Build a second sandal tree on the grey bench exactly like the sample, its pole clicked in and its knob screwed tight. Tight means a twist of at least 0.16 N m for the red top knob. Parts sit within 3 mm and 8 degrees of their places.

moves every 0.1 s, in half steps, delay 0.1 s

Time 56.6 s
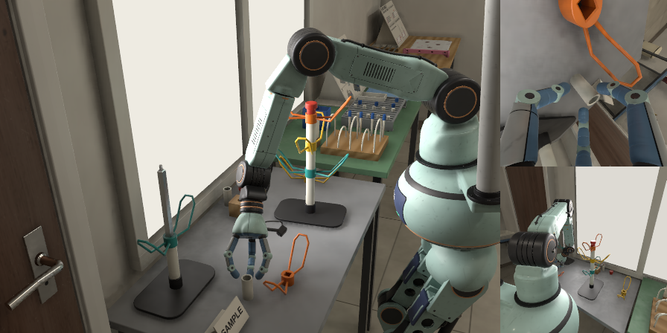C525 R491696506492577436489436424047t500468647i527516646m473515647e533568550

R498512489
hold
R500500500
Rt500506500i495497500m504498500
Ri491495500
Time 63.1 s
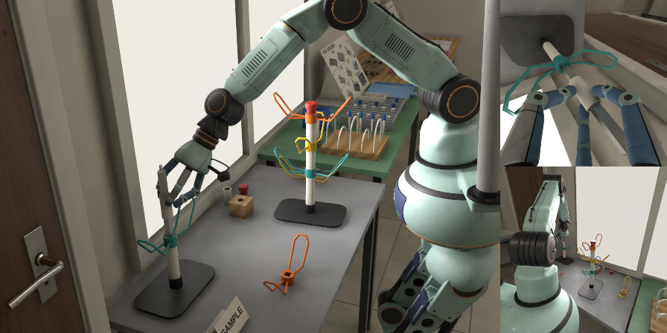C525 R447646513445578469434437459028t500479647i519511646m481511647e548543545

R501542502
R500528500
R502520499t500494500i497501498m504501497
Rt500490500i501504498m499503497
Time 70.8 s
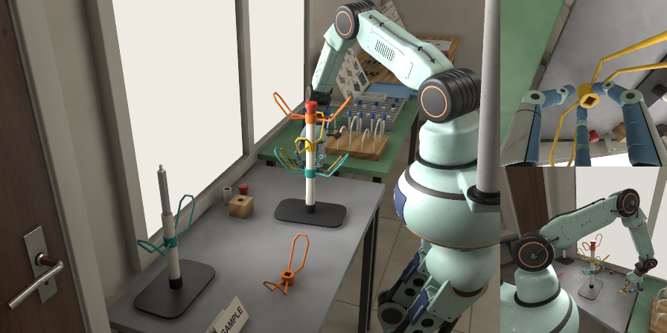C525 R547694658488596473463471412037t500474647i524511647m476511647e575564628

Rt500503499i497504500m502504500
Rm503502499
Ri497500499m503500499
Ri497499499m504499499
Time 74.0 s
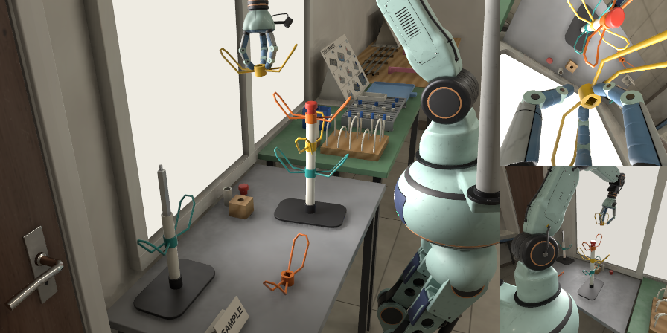C525 R504589610502597478474479406036t500475647i523513647m477513647e576522580

R458490401499500498500i490499497
R458498401502500499500
R458502401m510498497
R457506400500502500500
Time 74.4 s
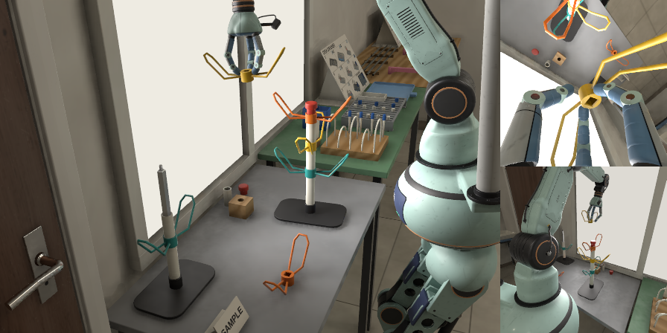C525 R494588588503598479474481405036t500475647i523513647m477513647e574521572

R456510402501502497500i489499497
R456512402502502499500
R453516402i489498496
R454516404500502500500
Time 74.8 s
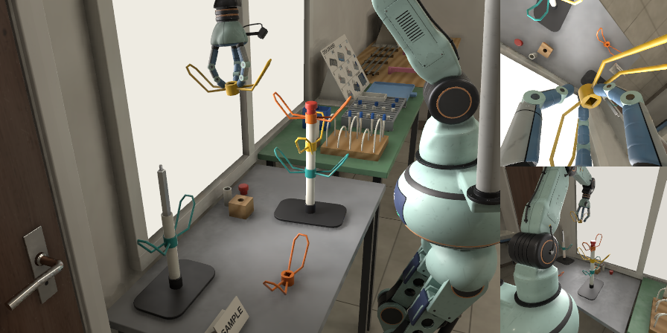C525 R485590567504598481473483405036t500475647i522513647m477513647e568524565

R452520403500504500500m511498497
R450524404m511498496
R449526407499504503500i489498496
R446528409499506503500m512498496
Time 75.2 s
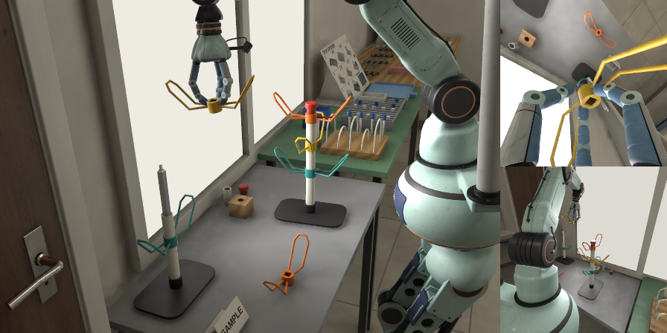C525 R474595546504598482471483406035t500475647i522513647m477512647e560530557

R442528414500506504500
R437532417500506504500m512499496
R434534423499508506500
R432536432498508508500
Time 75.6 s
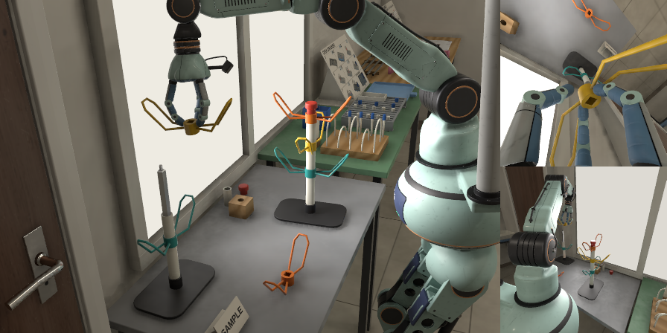C525 R461601527501598482466484407035t500475647i522513647m477512647e548542549

R433534445497508511500
R446530463496508509500
R462522476497506507500
R477512489499504506500m513499496
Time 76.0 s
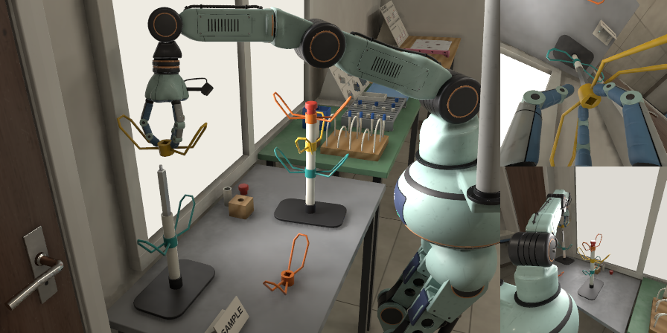C525 R448608516494598481462480410035t500475647i522513647m477512647e537562542

hold
Ri488498495m513499495
hold
hold
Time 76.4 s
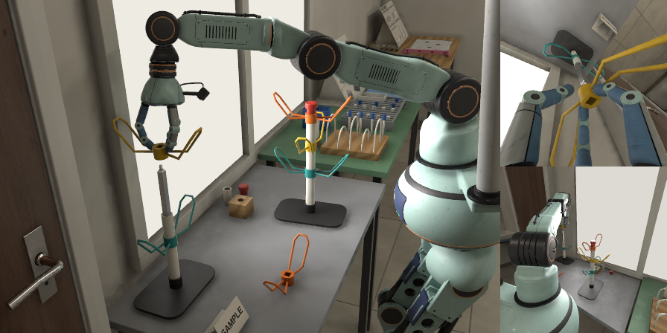C525 R446609515492598481461480410035t500475647i522513647m478512647e534568540

hold
R500506500497500502500i487498496
R499514498493498504500
R497516499494498506500
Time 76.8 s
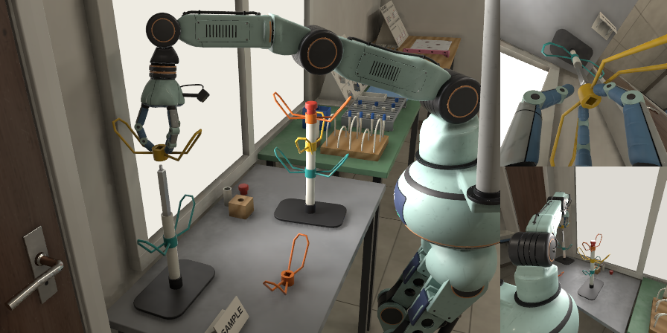C525 R446610515491597479462478410035t500475647i523513646m478512646e535565541

R497520499494498506500
R499522498i486498496m513500496
R500522500
R500522500
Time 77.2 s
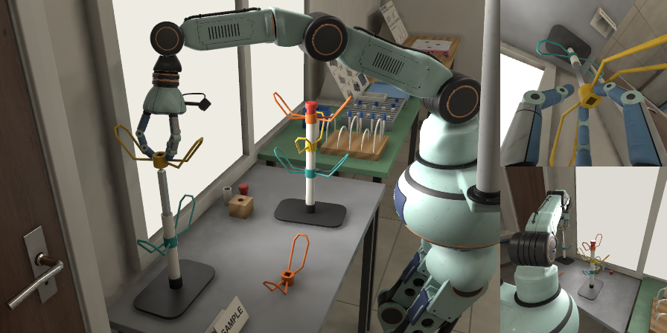C525 R446615515489596476464474411035t500475647i523513647m478513646e538558543

R500524500498500501500
R500522500495500503500m513499496
R501524502489500505500i485497495
R501532502482500509500
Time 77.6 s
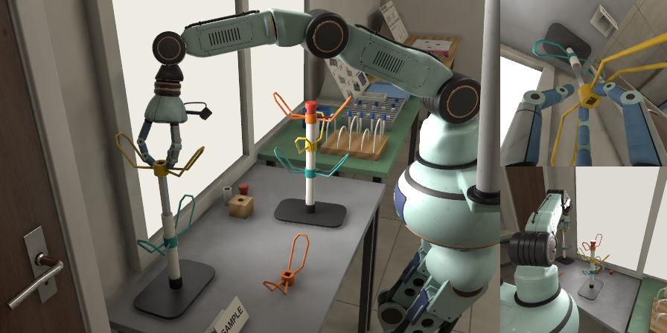C525 R446620515488596473464470411035t500475647i523513647m478513646e539557543

R500540504474500511500
R500548504472500512500
R500554504475500513500m514499496
R501566502485500507500i485498495
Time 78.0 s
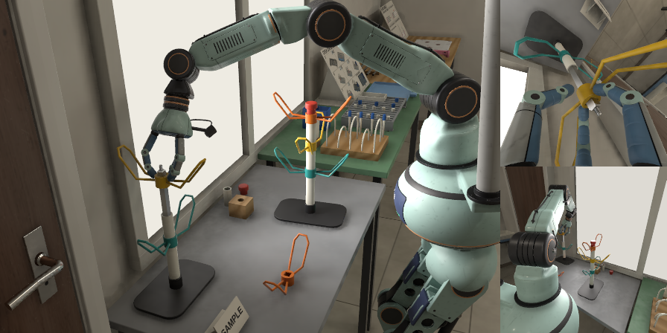C525 R446629515480588456468452418035t500475647i522512647m478513647e541551549

R501572502
R500566500
R500548500
R500534500i485498494
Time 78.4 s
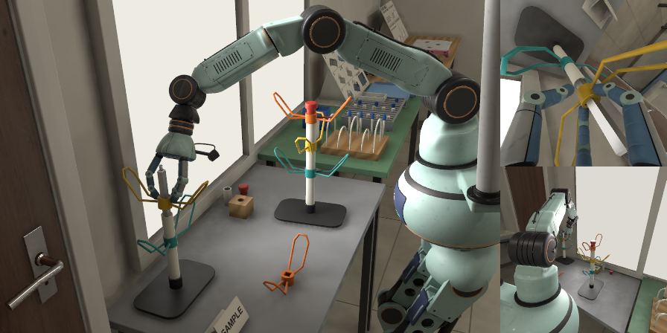C525 R446644515479585453468448421035t500475647i522512647m478513647e539555550

R500522500t500495500i490501495m510501496
R500512500t500491500i494504496m505503497
Ri495504496m504504496
Ri496503497m503504497
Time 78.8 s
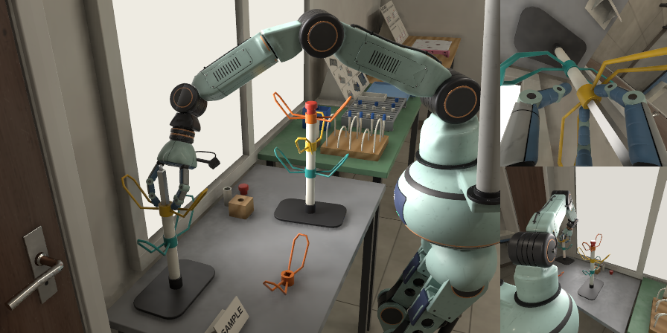C525 R446648515479585453468448421041t500468647i523515645m477515646e538558550

Ri498503498m502503498
Ri499502499m501502499
Ri500502500m500501500
Ri501502502m499501501
Ri502501502m499501501
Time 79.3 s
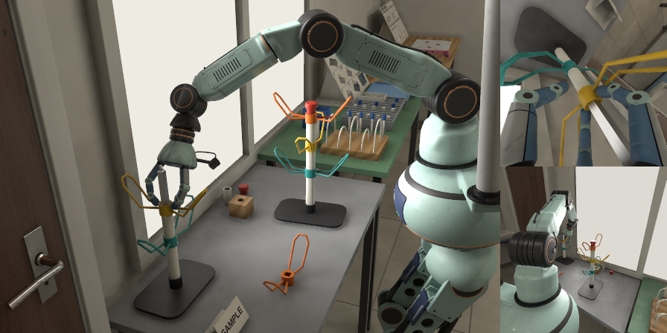C525 R446648515478585453468448421046t500466647i524517644m476518644e538558550

Ri502501502m498500502
Ri504499501m496499501
R502498503t500502500i502498501m497498501
R510486520t500506499i496495499m504495499
R516472537t500502499i501499500m500499500
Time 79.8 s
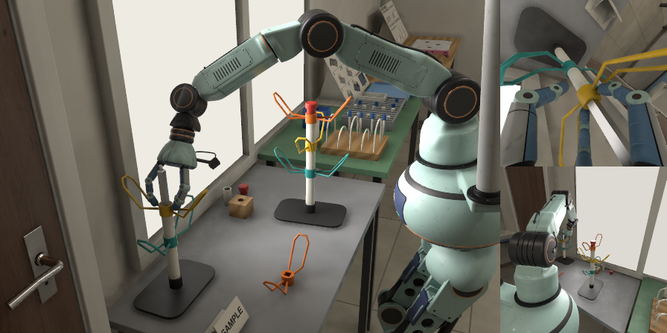C525 R446648515478585453468448421050t500466647i527517646m472517646e538557550

R523458552498504501500i501499501
R526452557498508501500i502501501m498501501
R526452561501518502500
R525460562500528500500t500500501
